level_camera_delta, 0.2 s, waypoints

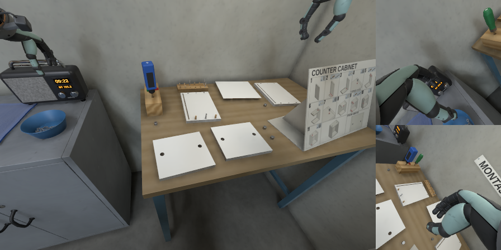R 303 68 405, 1 100 0, -52 1 85, 18, tips 13 25 104, 18 55 105, 4 56 105. L -412 188 438, 0 100 2, 22 2 -98, 62, tips 13 -2 105, 18 -77 106, 3 -76 105. Base. Head -14 32. Camera 440, 3 68 73, 100 -5 0

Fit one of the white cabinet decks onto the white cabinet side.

R450588493498455496501t499499500i500501500m500500500 L500500500500500500501t501500500i500500500m500500500 B500500500
